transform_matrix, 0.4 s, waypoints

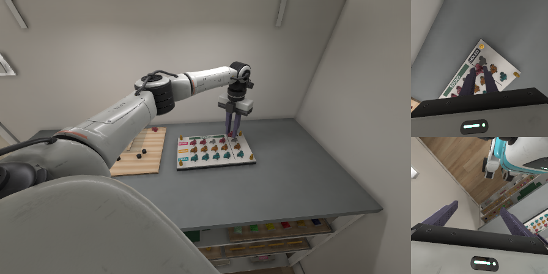R 293 -232 383, 0 0 -100, 0 100 0, 128. L 611 347 66, -1 0 -100, 9 -100 0, 23. Base. Head 43 39. Camera 133 58 486, 57 53 -63, 68 -73 0
right matrix: -1.000 0.001 0.002 0.293 0.001 1.000 0.000 -0.232 -0.002 0.000 -1.000 0.383; gripper: 0.128
left matrix: 0.996 0.094 -0.007 0.611 0.094 -0.996 -0.005 0.347 -0.007 0.004 -1.000 0.066; gripper: 0.023
base: 0.000 0.000 0.000
head: 0.750 0.681

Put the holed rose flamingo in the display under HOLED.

right matrix: -1.000 0.001 0.001 0.292 0.001 1.000 0.000 -0.231 -0.001 0.000 -1.000 0.383
left matrix: 0.991 0.130 0.001 0.626 0.130 -0.991 0.001 0.334 0.001 -0.001 -1.000 0.054; gripper: 0.000
